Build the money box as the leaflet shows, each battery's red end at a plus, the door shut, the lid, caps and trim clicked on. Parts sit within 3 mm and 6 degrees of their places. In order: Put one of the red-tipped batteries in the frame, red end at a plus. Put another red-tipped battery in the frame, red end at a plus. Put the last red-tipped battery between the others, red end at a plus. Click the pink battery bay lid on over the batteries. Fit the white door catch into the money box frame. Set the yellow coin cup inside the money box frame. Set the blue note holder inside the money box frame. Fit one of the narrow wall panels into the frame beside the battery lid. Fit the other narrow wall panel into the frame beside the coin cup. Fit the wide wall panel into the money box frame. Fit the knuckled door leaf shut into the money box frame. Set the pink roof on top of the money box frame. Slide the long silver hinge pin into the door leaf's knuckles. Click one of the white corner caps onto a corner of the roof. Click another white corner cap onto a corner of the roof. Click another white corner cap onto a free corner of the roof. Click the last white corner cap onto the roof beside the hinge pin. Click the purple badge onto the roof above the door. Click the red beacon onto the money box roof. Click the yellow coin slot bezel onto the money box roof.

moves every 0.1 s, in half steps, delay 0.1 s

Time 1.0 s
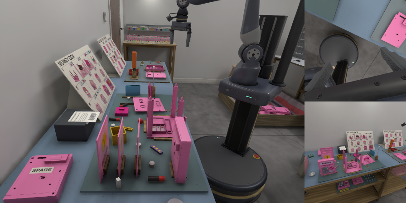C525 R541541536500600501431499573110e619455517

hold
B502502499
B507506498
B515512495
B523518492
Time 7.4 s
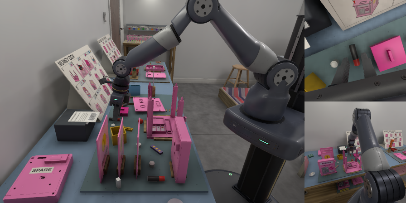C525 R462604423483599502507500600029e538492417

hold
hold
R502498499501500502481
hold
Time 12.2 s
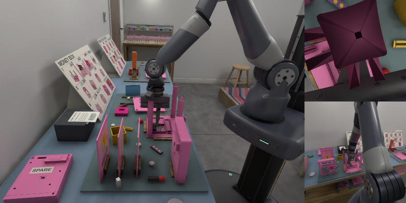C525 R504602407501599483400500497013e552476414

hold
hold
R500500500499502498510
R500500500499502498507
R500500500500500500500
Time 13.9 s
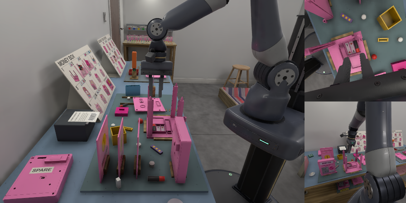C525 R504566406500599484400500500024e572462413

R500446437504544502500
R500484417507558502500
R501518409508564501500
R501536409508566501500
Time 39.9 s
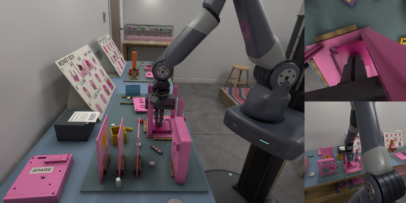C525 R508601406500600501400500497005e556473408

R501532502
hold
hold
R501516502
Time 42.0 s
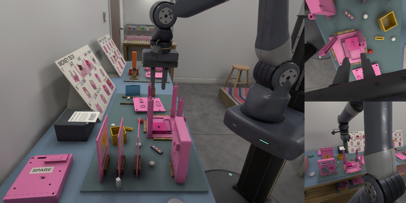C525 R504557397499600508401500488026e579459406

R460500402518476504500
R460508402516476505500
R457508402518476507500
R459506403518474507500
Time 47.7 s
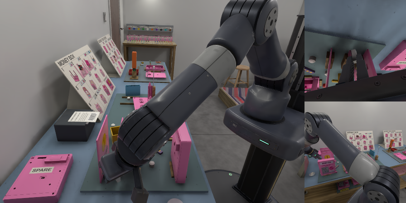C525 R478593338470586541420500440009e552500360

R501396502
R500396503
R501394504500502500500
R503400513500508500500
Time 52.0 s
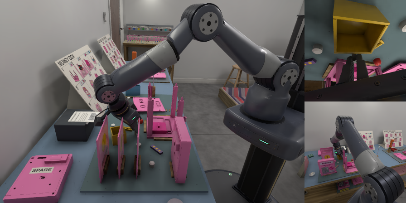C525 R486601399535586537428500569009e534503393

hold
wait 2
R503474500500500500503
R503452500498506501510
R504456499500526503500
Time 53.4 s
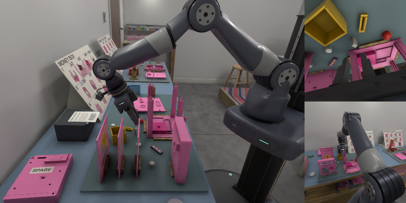C525 R488591398545589502498499600026e535497403

R502492499501562504500
R502492499502562506500
R502492499502560506500
R500492500502550503500
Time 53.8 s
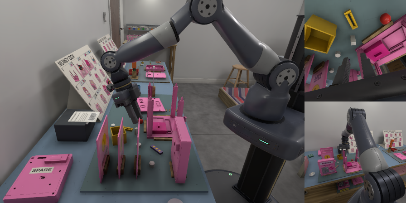C525 R488590397537591482545500589026e538491409

R500494500501538502500
R500496500501520502500
R501498502501506502500
hold
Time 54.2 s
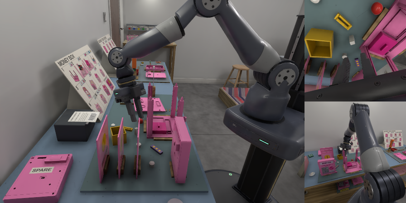C525 R488589397528592474569500573026e541487412

hold
R495514506500496500500
R488532514500494500500
R488540514500494500500
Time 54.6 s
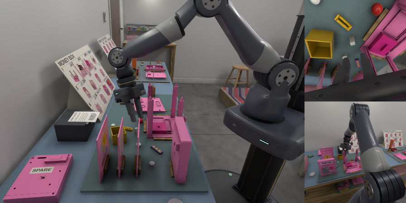C525 R488590397528592474568500573026e541488412

R493540510
R498536504
R501532502
R503518500
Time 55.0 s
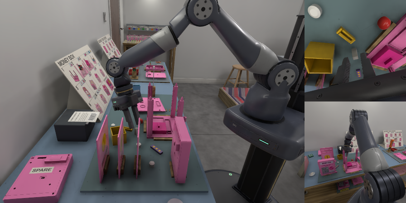C525 R485599400529592475566499575026e536495413

hold
hold
R501498502500498500482
hold
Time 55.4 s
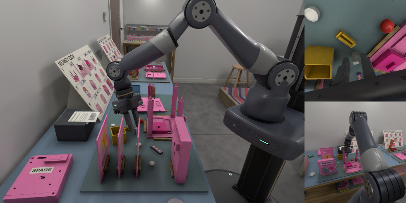C525 R486601400529592475566499575026e535496413

hold
hold
hold
hold
R502470499498502501495
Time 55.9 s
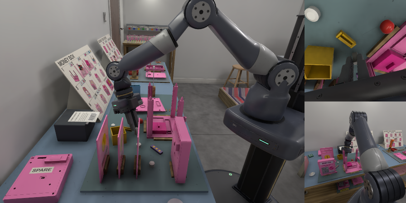C525 R486601400530592475565499576011e535496413

R502438499
R501410502500500500500
R501398502
R503388500
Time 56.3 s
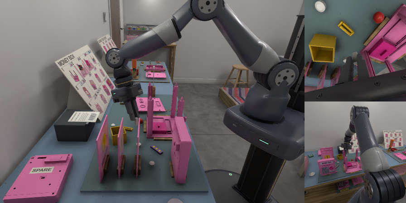C525 R485587400529592475566500575011e539490413

R504390499
R508390501500504500500
R518392501500512500500
R547414502499530498500
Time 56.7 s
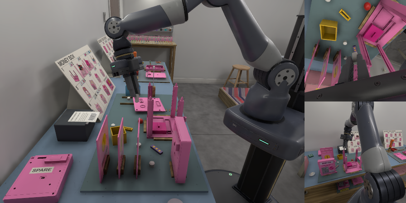C525 R486563400528592474568500573011e548480413

R572440502499550498500
R591472503500562500500
R597502501500566500500
R592530502500564500500
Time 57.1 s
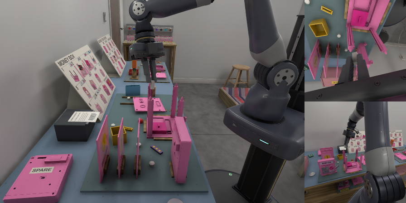C525 R503553400516592465591500542011e567465414

R582550505500556497500
R559570505500540497500
R535584503500524500500
R517590502500512500500
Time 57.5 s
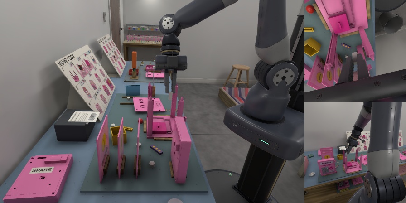C525 R518565401503592461600500506011e582458415

R506590501
R502588499
R502586499
R501572502
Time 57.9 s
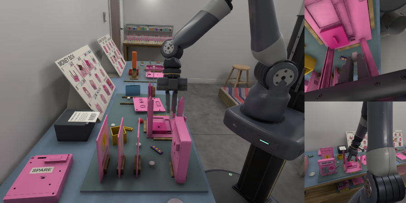C525 R519585401502592461600500503011e571463417

R501556502
R501530502
R502510499
hold
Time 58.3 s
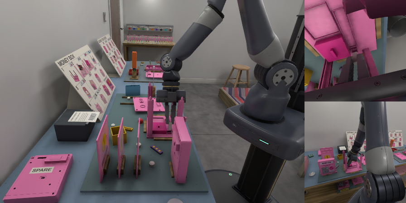C525 R519595401501592461600500504011e561469418

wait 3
R500498500
hold
hold
R500508500
R500518500
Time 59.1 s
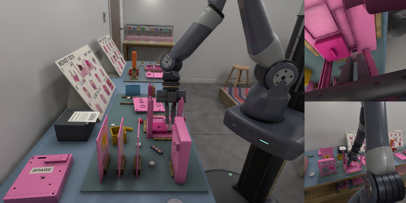C525 R519595401501592461600500504011e561469418

R500520500
R501516502
R500510500503502500500
hold
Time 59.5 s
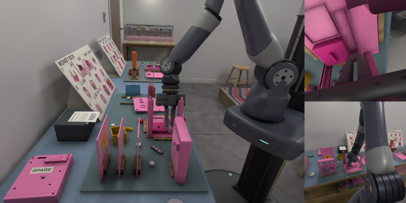C525 R519599401502592461600500504011e558471418

R502500499500500500500
hold
hold
R501498502500500500510
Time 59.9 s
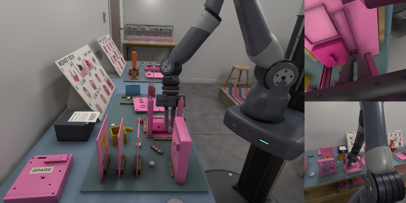C525 R519599401501592462600500503011e558471418

R501498502500500500507
hold
hold
hold
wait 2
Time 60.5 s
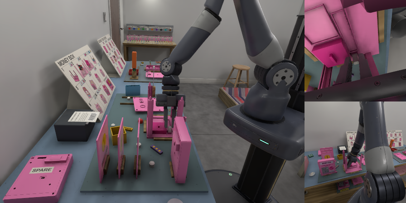C525 R519599401501592462600500503018e558471418

hold
R500474500500500500503
R500446500
R502420499
R502404499
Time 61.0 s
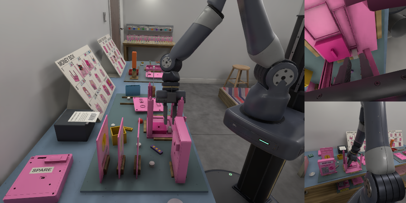C525 R519594401501592462600500503021e563468418

R501396502
R498396501
R493400498502498499500
R481402492504496499540
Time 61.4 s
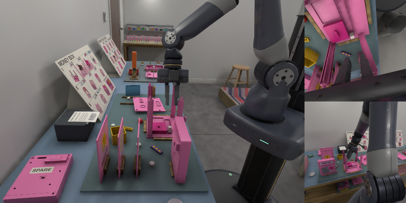C525 R519572401501593462600500503021e579459416

R454424482511490501540
R429450474517486502540
R413480468521484501534
R408502465521482501500
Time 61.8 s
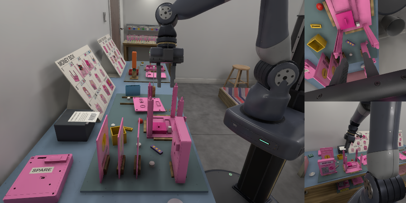C525 R510555398502595470600500509039e582458412

R405514465521482504500
R406518466522482506500
R412524467522482506500
R418536469519484505500
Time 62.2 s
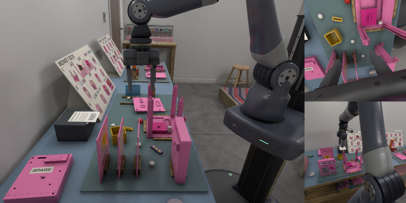C525 R489557390503599487597500522064e564467406

R432554477515488506500
R449570483509490506500
R471580489505494504500
R488580497502498503500
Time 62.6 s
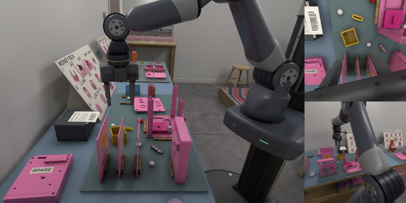C525 R474568384501600499595499532064e550479399

R498566501
R501550502501500502500
R503528500
hold
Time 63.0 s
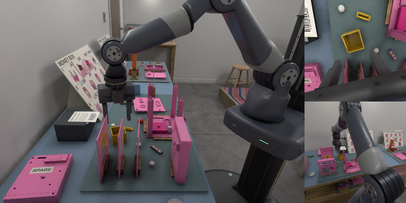C525 R472583384500600501594500533064e545485397

hold
hold
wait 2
R499518511
R497538520
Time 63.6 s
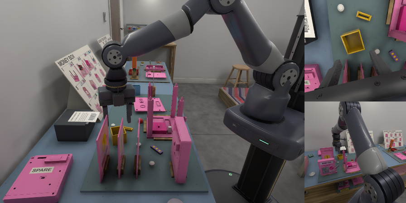C525 R472585383500600501594500533064e545485397

R496550521500498500500
R497548515
R500544507
R502538503
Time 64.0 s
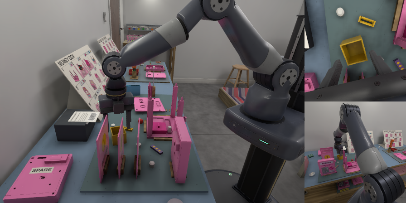C525 R471594387500600501594500534064e541490398

R501520502
hold
R503498500
R503498500500500500483
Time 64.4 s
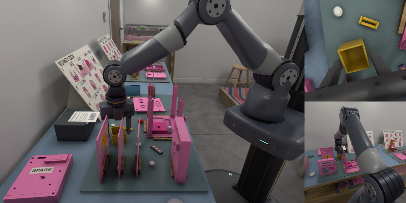C525 R471600387500600501594500534064e539492398

hold
hold
hold
hold
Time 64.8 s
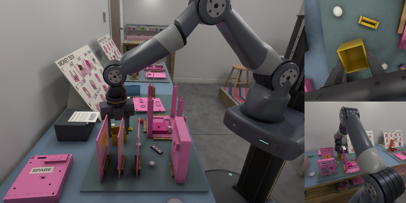C525 R471599387500600501594500534049e539492398

hold
R501470502498500501496
R501438502
R504412502500500500500
R505396504502496499500
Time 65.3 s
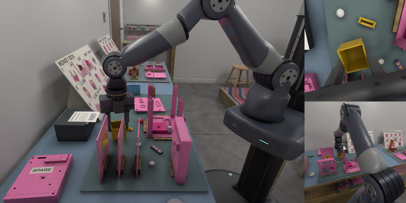C525 R471591388500600500594500534049e541489399

R515394513500486500500
R528396524500476500500
R548410539500460500500
R562426551500446500500
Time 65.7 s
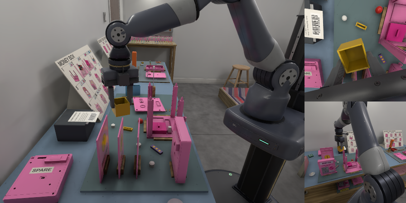C525 R475568391499600501588500547049e551478401

R571438559500436500500
R575448566502432499500
R577452564502430499500
R577454564500430497500
